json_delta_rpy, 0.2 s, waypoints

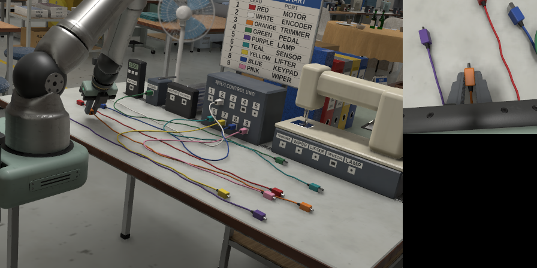R 462 328 836, 13 49 -86, 97 -25 0, 15. Base. Camera -615 -978 1364, 75 58 -32, 64 -76 14

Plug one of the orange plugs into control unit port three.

{"arm": {"position": {"x": 14.3, "y": -4.0, "z": 41.6}, "rotation": {"roll": -0.4, "pitch": 0.0, "yaw": -5.7}, "grip": 0.00}, "base": {"forward": 0.0, "left": 0.2, "turn_left": 0.0}}
